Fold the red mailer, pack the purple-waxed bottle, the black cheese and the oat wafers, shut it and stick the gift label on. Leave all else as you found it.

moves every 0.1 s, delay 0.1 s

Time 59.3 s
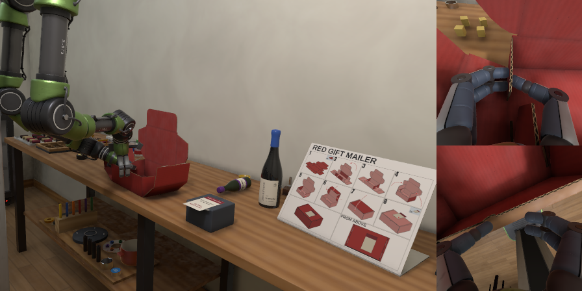C510 R409595574506600506541503409048t500466630i512531631m488531631e387526473 L409601626567549556565499424000t500508629i512493631m488493629e306527560

hold
hold
Li500510493
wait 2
R497506505
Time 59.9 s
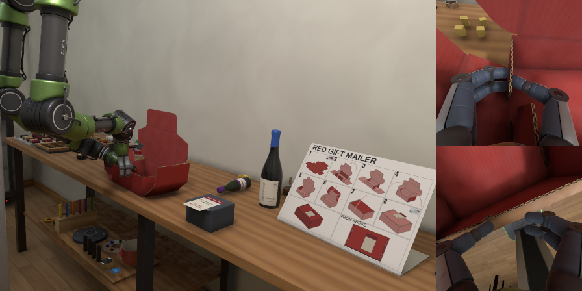C510 R409595574506600506541503409046t500467630i512531631m488531631e387526473 L409601626567549556564499424000t500508629i512493631m488493629e306527560

R495512510 Lm500510495
R495512510
R497507505501499500500
R497496493501498500500
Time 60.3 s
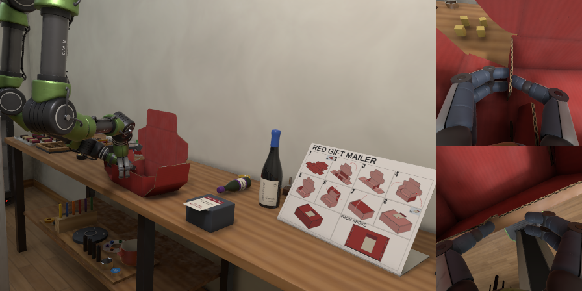C510 R408597576506600507542504409044t500470629i512531631m488531631e388527475 L409601626567549556565499424000t500508629i512493631m488493629e306527560

R497483481502497499500t500497501
R505468472504494498500
R517456468506490497500 Li500510492
R533453471507487497500
